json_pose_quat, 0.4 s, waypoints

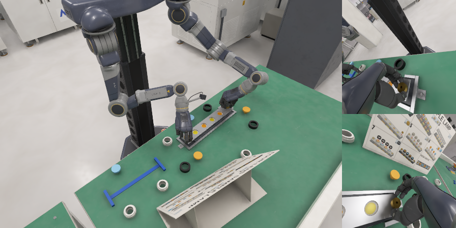R 423 -58 51, 0 0 -100, 82 -57 0, 34, tips 14 22 124, 24 71 125, 6 71 125, -10 41 62, -22 40 56. L 424 257 48, 0 -1 -100, 77 64 -1, 17, tips 16 -31 124, 24 -65 125, 5 -60 124, -10 -43 56, -22 -41 51. Base. Camera 891 -544 906, -53 45 -72, 67 75 -3
{"right": {"position": [0.423, -0.058, 0.051], "rotation": [0.000, -0.887, -0.462, 0.001], "gripper": 0.034, "thumb": [0.014, 0.022, 0.124], "index": [0.024, 0.071, 0.125], "middle": [0.006, 0.071, 0.125], "ring": [-0.010, 0.041, 0.062], "little": [-0.022, 0.040, 0.056]}, "left": {"position": [0.424, 0.257, 0.048], "rotation": [0.002, 0.423, 0.906, -0.004], "gripper": 0.017, "thumb": [0.016, -0.031, 0.124], "index": [0.024, -0.065, 0.125], "middle": [0.005, -0.060, 0.124], "ring": [-0.010, -0.043, 0.056], "little": [-0.022, -0.041, 0.051]}, "base": [0.000, 0.000, 0.000]}

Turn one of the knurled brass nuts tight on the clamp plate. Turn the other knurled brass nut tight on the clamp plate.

{"right": {"position": [0.422, -0.058, 0.069], "gripper": 0.038, "thumb": [0.015, 0.020, 0.124], "index": [0.024, 0.074, 0.126], "middle": [0.006, 0.073, 0.126], "ring": [-0.010, 0.041, 0.065], "little": [-0.022, 0.040, 0.058]}, "left": {"position": [0.422, 0.258, 0.048], "rotation": [0.001, 0.423, 0.906, -0.001], "gripper": 0.002, "thumb": [0.012, -0.055, 0.115], "index": [0.022, -0.050, 0.121], "middle": [0.006, -0.054, 0.122], "little": [-0.021, -0.041, 0.051]}}
